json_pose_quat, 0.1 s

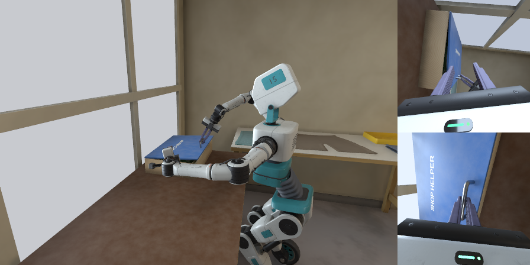R 524 51 162, 45 14 -88, -84 -25 -48, 12. L 501 415 198, 58 -81 -10, 25 6 97, 56. Base. Camera -213 1297 631, 50 -82 -27, -85 -52 0
{"right": {"position": [0.524, 0.051, 0.162], "rotation": [0.199, -0.778, 0.578, -0.144], "gripper": 0.012}, "left": {"position": [0.501, 0.415, 0.198], "rotation": [0.658, 0.674, 0.312, 0.126], "gripper": 0.056}, "base": [0.000, 0.000, 0.000]}

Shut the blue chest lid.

{"right": {"position": [0.522, 0.050, 0.154], "rotation": [0.207, -0.776, 0.575, -0.155], "gripper": 0.008}, "left": {"position": [0.500, 0.416, 0.201], "rotation": [0.659, 0.673, 0.312, 0.127]}}
